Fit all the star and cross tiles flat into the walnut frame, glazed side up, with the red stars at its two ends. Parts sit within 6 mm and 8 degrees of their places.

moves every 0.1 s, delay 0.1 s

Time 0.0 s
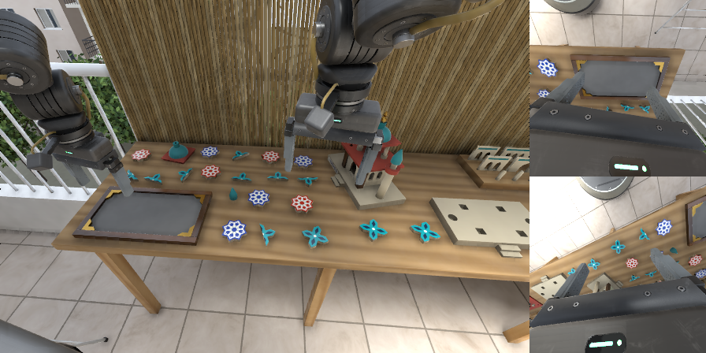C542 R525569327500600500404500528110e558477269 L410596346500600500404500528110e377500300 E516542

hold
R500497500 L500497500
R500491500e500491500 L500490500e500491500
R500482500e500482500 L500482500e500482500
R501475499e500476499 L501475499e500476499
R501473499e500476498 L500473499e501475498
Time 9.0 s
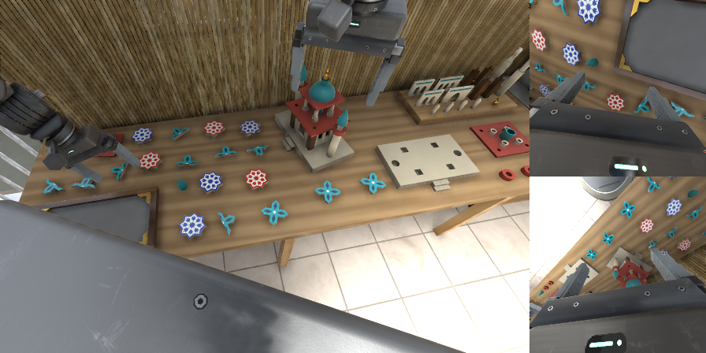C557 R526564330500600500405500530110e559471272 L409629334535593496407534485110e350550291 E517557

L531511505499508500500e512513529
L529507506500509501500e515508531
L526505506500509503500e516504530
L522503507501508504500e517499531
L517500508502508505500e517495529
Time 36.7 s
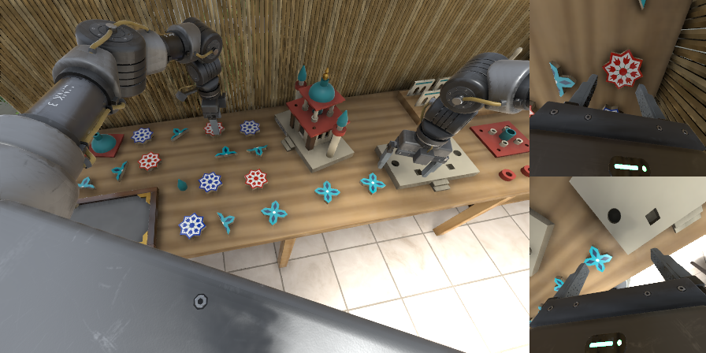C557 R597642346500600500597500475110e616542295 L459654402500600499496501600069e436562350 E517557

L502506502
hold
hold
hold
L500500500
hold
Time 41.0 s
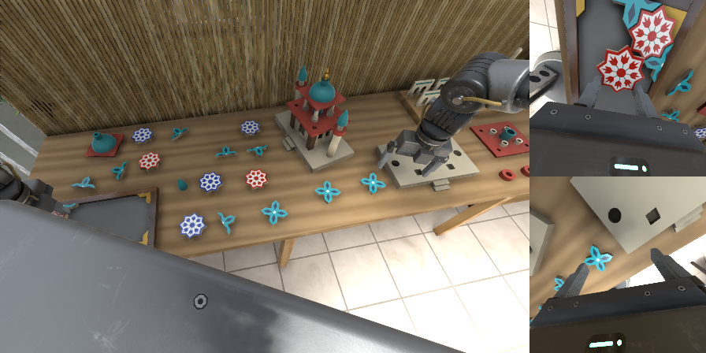C557 R597642346500600500597500475110e616542296 L364647303500600500483500598054e344548251 E517557

L479511478
L489510488
L495507495
hold
hold
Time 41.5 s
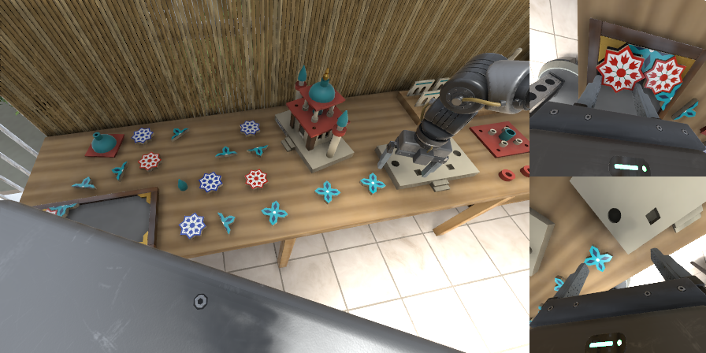C557 R597642346500600500597500475110e616542296 L357652294500600499482501598054e344548246 E517557

hold
L500500500
L500502500
L500503500
L500504500
L500505499
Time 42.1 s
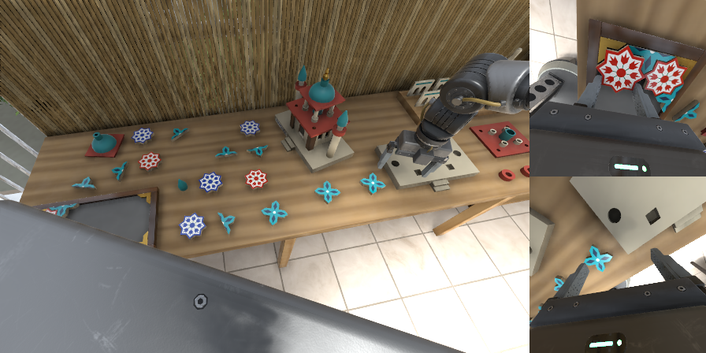C557 R597642346500600500597500475110e616542296 L356653294500600499482501598054e344549246 E517557

L500505499
L500505500501500500500
L500505500
L500504500
L500503500
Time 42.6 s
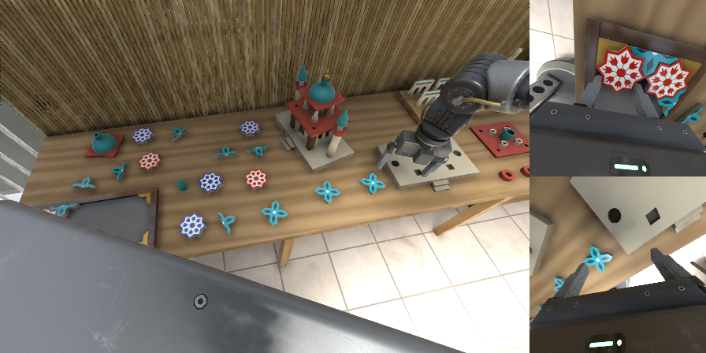C557 R597642346500600500597500475110e616542296 L356656294500600500482500598054e344549247 E517557

L500502500500500500510
L500501500500500500509
hold
hold
hold
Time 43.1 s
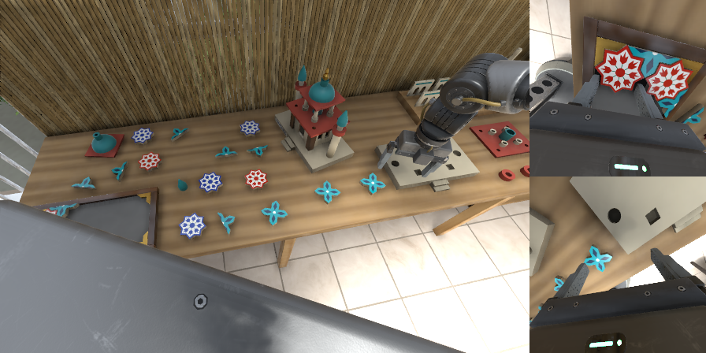C557 R597642346500600500597500475110e616542296 L356657294500600500482500598063e344550247 E517557

hold
L500493498
L501487499499500500473
L508482502e499498496
Re500501500 L518482507500501500500e500499502
L534488514500502500500e498501519
L549496518500503500500e497503538
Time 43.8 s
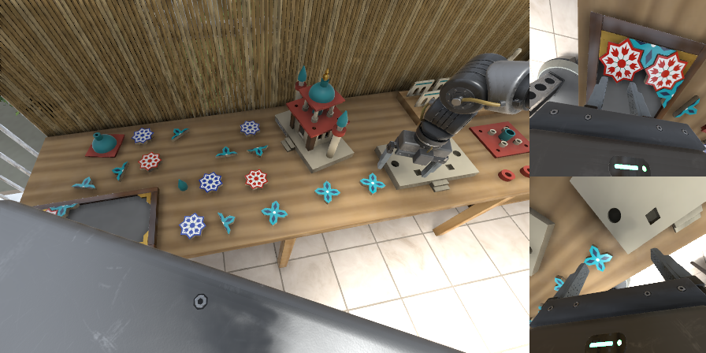C557 R597642346500600500597500475110e616542296 L361650296500600500483500598036e344549249 E517557

L559500521500504500500e500506553
L563500521500504500500e504508564
L566499521500504500500e510509575
L566500518500504499500
L566500517500504499500
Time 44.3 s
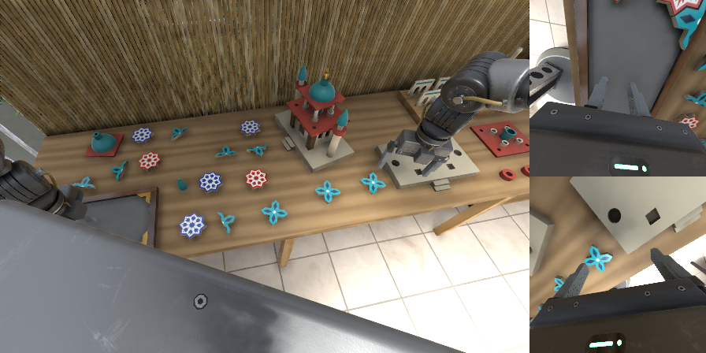C557 R597642346500600500597500475110e616542296 L393649306500600500490500599036e347552283 E517557

L566500516499505500500
L567500515500504500500
L567500514500504500500e562510583
L568500512500504499500e571506575
L567499510500504499500e578497567
